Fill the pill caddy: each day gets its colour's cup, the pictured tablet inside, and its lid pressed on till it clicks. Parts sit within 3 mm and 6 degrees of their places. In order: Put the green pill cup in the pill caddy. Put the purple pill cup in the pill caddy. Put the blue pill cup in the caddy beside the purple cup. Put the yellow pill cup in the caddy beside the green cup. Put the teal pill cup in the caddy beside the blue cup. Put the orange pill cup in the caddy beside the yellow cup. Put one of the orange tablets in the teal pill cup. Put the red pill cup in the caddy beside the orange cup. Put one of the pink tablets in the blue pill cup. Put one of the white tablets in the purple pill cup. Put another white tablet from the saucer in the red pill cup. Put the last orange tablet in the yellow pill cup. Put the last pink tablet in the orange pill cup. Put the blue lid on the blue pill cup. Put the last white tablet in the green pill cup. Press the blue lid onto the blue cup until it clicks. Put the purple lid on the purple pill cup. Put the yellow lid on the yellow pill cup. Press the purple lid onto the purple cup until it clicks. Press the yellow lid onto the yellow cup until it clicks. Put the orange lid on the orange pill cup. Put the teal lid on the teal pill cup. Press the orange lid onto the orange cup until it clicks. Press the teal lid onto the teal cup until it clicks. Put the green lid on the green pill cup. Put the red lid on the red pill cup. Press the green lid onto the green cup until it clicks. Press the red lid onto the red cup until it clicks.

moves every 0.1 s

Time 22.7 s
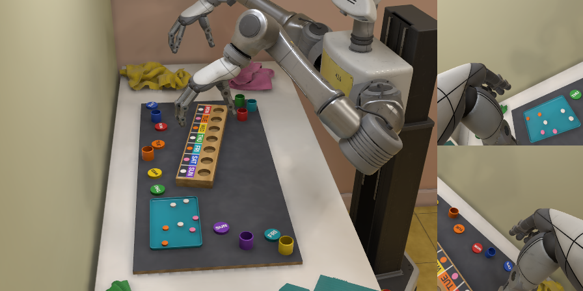C533 R484690678500600500403500475104t509490633i525612635m507613635r489613631e515669766 L496675545500600500597500525104t509510633i525388635m507387635r489387631e584672508

R501499500 L501499501
B497503497
B488510491
B476520482
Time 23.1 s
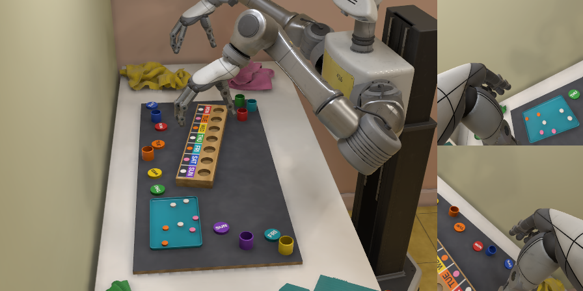C533 R486691679501600500403501477104t509490633i525612635m507613635r489613631e518669766 L497676546501600500597499523104t509510633i525388635m507387635r489387631e584672508

B465530474
B458536468
B455539465
R500500499 B457538466
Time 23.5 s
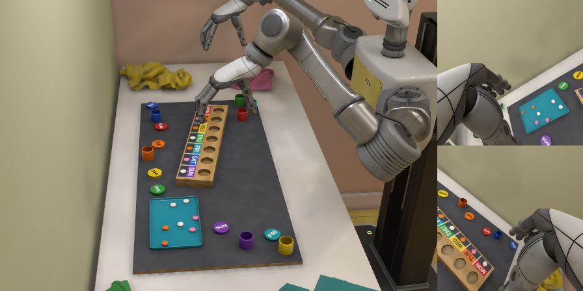C533 R512689681500600500401500486104t509490633i525612635m507613635r489613631e547669765 L510674547500600500599500514104t509510633i525388635m507387635r489387631e591672501

B461534470
L498501500 B469526476
B480517485
hold
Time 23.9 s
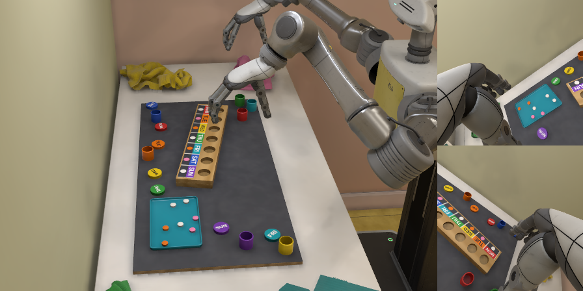C533 R527689680500600500400500492104t509490633i525612635m507613635r489613631e571669762 L516675546500600500600500508104t509510633i525388635m507387635r489387631e595672496

hold
hold
hold
hold
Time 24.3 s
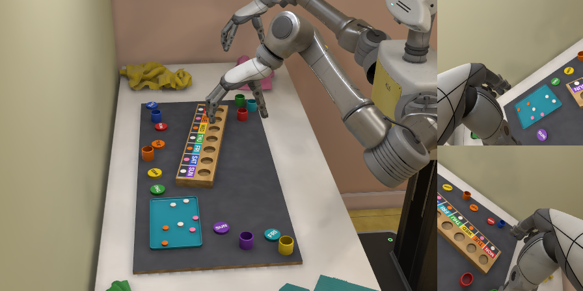C533 R525690681500600500400500492104t509490633i525612635m507613635r489613631e571669762 L515675547500600500600500508104t509510633i525388635m507387635r489387631e595672496

hold
hold
hold
R500500501
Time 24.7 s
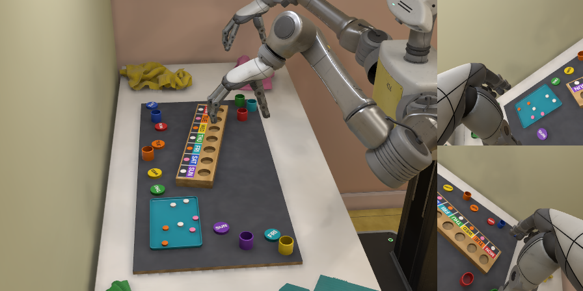C533 R525690681500600500400500492104t509490633i525612635m507613635r489613631e571669762 L515675547500600500600500508104t509510633i525388635m507387635r489387631e596672496

hold
hold
R502499499
R503501497498500499500
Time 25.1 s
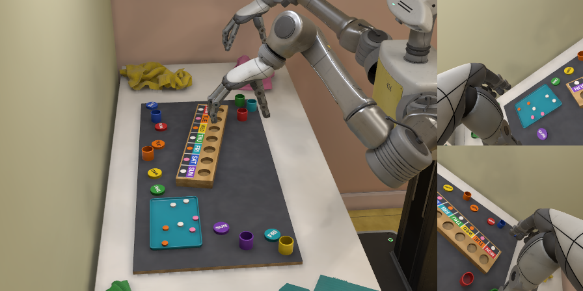C533 R526690680500600500400500492104t509490633i525612635m507613635r489613631e571669762 L516675547500600500600500508104t509510633i525388635m507387635r489387631e596672496

R506502494494501497500e501501501
R510503490490501495500e504501504
R514503486486502492500e505502505
R517503481481504489500e508501507
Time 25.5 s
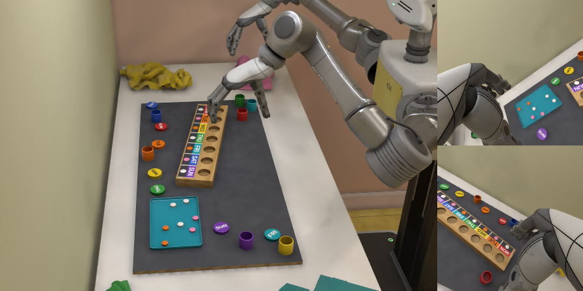C533 R530692675509598484401508494104t509490633i525612635m507613635r489613631e572669764 L516675547500600500600500508104t509510633i525388635m507387635r489387631e596672496

R520500477477506486500e509501508
R524496474473508482500e511502509
R525490472469511478500e513503511
R524481472465515473500e515503512
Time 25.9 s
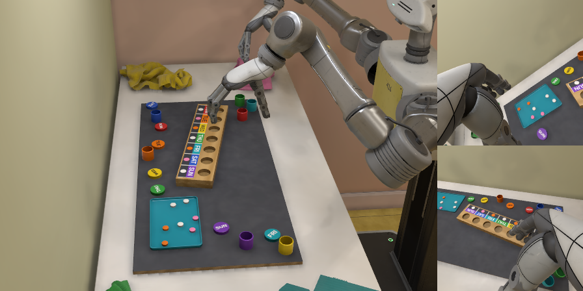C533 R540688662528578445406534499104t509490633i525612635m507613635r489613631e577669767 L515675547500600500600500508104t509510633i525388635m507387635r489387631e596672496

R520472474462518468500e517503513
R512463478460522464500e519503513
R500454484458527458500e520503513
R485448494456531453500e521503513
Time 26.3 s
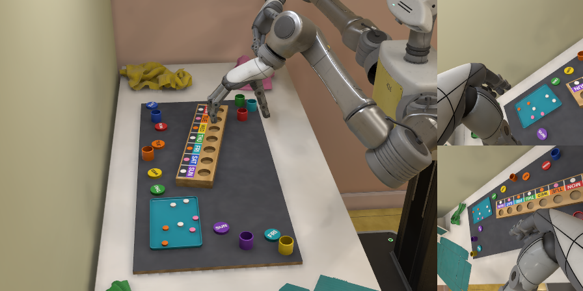C533 R543670651528516405436577494104t509490633i525612635m507613635r489613631e585670772 L516675547500600500600500508104t509510633i525388635m507387635r489387631e596672496

R469446506454534449500e522503513
R455450518453536445500e521503512
R446460524451535440500e514504508
R445475521450531437500
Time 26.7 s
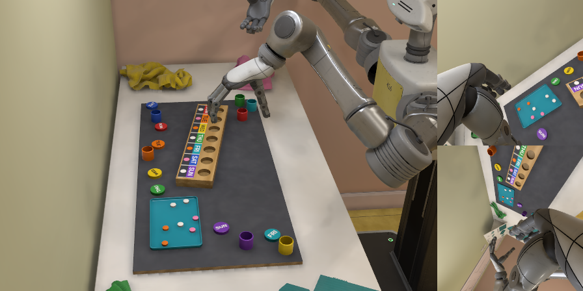C533 R521648659464453419497587451104t509490633i525612635m507613635r489613631e593670777 L516675547500600500600500508104t509510633i525388635m507387635r489387631e596672496

R450493513452527435500
R456513506454524434500
R463532503457523434500
R468547509459525433500
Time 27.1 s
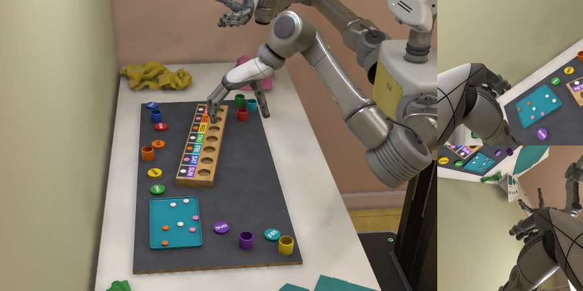C533 R500657664407482469527522406104t509490633i525612635m507613635r489613631e588674775 L515675547500600500600500508104t509510633i525388635m507387635r489387631e595672496

R475553520463527436500e488510496
R481551531468529442500e496506500
R489545539473529450500e503502502
R497539542477528456500e509498504
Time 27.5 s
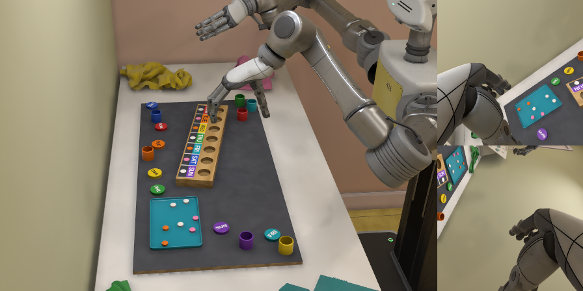C533 R493680679414552500482471406104t509490633i525612635m507613635r489613631e586676775 L515675547500600500600500508104t509510633i525388635m507387635r489387631e596672496

R505536540480527459500e510496504
R513533535483525462500e510496504
R519531529486523465500e508496503
R523528524489521468500e506497502
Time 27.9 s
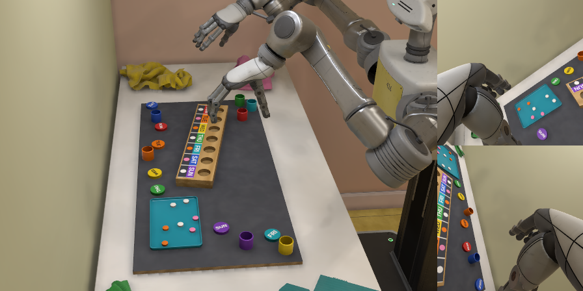C533 R500696693454589506436472428104t509490633i525612635m507613635r489613631e592675777 L516675547500600500600500508104t509510633i525388635m507387635r489387631e596672496

R525525519491519472500
R525521515492516475500
R523516512494514479500
R521511509496511483500
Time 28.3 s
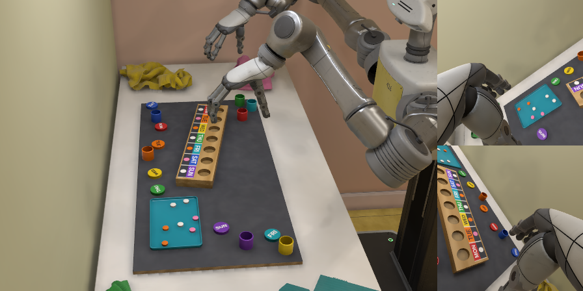C533 R511705699488599502416491447104t509490633i525612635m507613635r489613631e595673779 L516675547500600500600500508104t509510633i525388635m507387635r489387631e596672496

R517508506497508487500
R513505504498506490500
R508503502499504494500
hold
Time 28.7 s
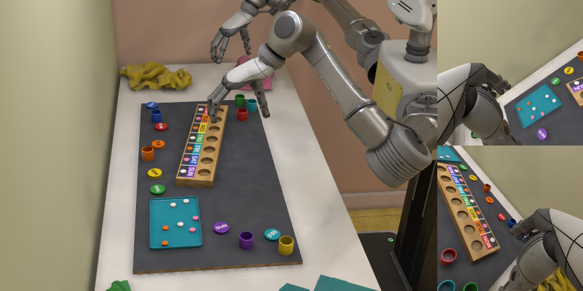C533 R516708700500600499411500454104t509490633i525612635m507613635r489613631e597672779 L515675547500600500600500508104t509510633i525388635m507387635r489387631e596672496

hold
R501499500
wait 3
R502499500
hold
hold
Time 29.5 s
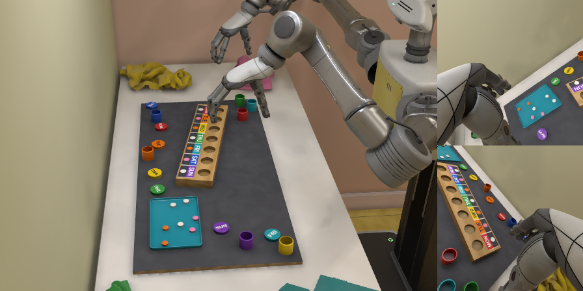C533 R516708700500600500411500454104t509490633i525612635m507613635r489613631e597672779 L515675547500600500600500508104t509510633i525388635m507387635r489387631e596672496

hold
R501499500
Lr500507501
Lr499535497
Li501500500r499565471
Lr500556448
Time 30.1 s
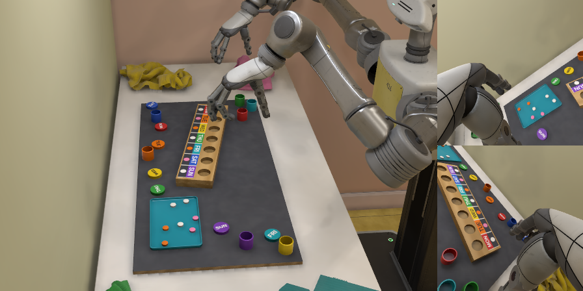C533 R516708700500600500411500454104t509490633i525612635m507613635r489613631e597672779 L515675547500600500600500508104t509510633i525388635m507387635r489442615e596672496

Lr500529447
hold
hold
Lr501500497
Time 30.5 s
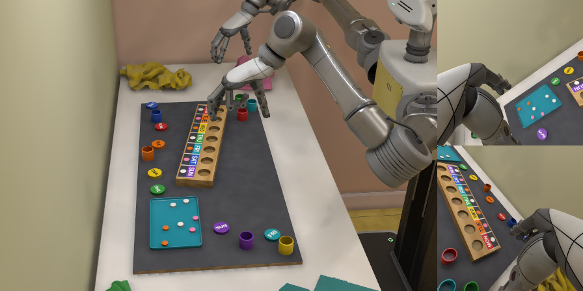C533 R516708700500600500411500454104t509490633i525612635m507613635r489613631e597672779 L515675547500600500600500508104t509510633i526388635m507387635r489457572e596672496

hold
Rr500493501
Rr499465497
Ri501500500r499435471
Rr500444448
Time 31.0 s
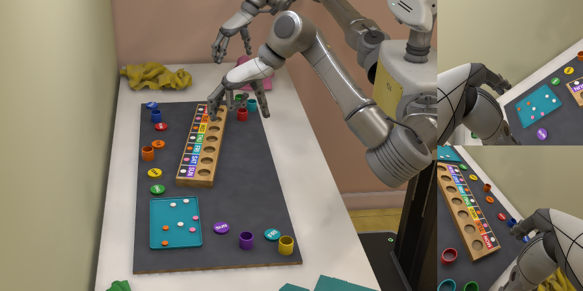C533 R516708700500600500411500454104t509490633i525612635m507613635r489558615e597672779 L515675547500600500600500508104t509510633i526388635m507387635r489457571e596672496

Rr500471447
Rr501494474
Rr501499493
Rr501500496
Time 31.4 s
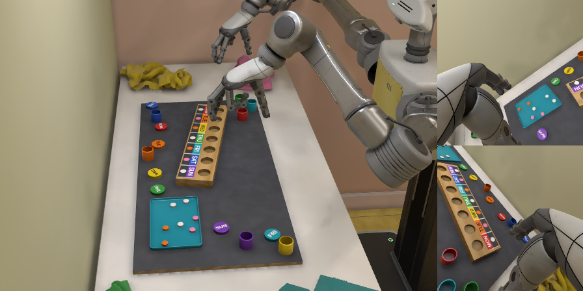C533 R516708700500600500411500454104t509490633i526612635m507613635r489543576e597672779 L515675547500600500600500508104t509510633i526388635m507387635r489457571e596672496

R502501500t501505501i500496501m500497500
R503507501t501508501i500493501m500493500
R504514502501499500500t502510500i500491500m500490500
R505521503t502510500i500490500m500490500
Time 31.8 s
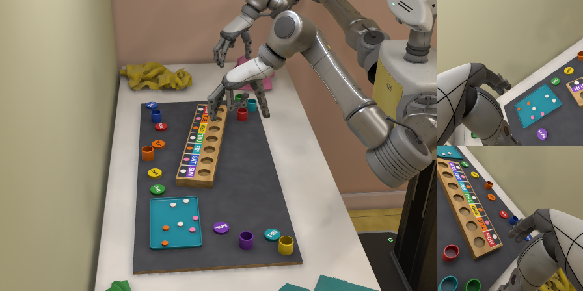C533 R517712701500600501412500453087t510500634i526603636m506604635r490543572e598673779 L516675547500600500600500508104t509510633i526388635m507387635r489457571e596672496

R506525502500499500500t502510500i500490499m500490500
R507526503500499500500t502510500i500490500m500490500
R507527503500499500500t502510500i500490500m500489500
R506527503500499500500t502510500i500490500m500489500
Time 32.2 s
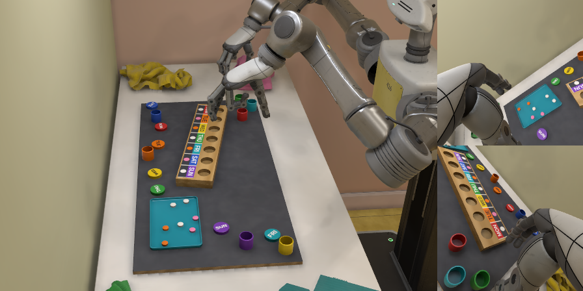C533 R520724702500600501412501452061t512512634i526590636m506591635r490543572e600675781 L516675547500600500600500508104t509510633i526388635m507387635r489457571e596672496

R506527503t502510500i500489500m500489500
R506526503499499500500t500502500i500499500m500499500r500500499
R506524503t500505500i500498500m500498500r500500497
R505519502500499500500t500499500i500498500m500497500r499500500
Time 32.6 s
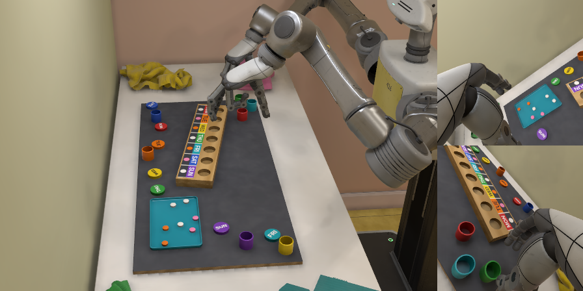C533 R522734703501600500413500451049t513519634i526584636m506585635r489543570e603678782 L515675547500600500600500508104t509510633i526388635m507387635r489457571e596672496

R504512501t500499500i500499500m500499500r500500501
R503505500t500504500i500497500m500498500r500500501
Rt500501500i500499500r500500501
R501499500t500501500
Rt500499500m500499500
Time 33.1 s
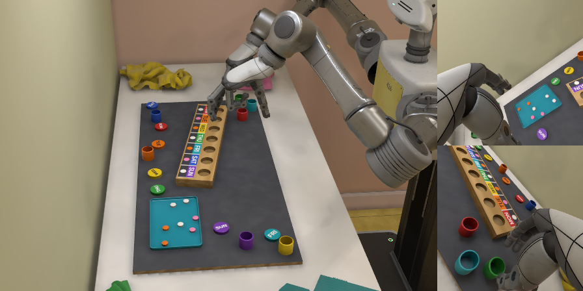C533 R522737703501600500413501451045t514520634i526581636m506582635r489543572e603678783 L515675547500600500600500508104t509510633i526388635m507387635r489457571e596672496

Rt500501500
R501500500t500501500
R500510500500500501500
R500521499
R500524499
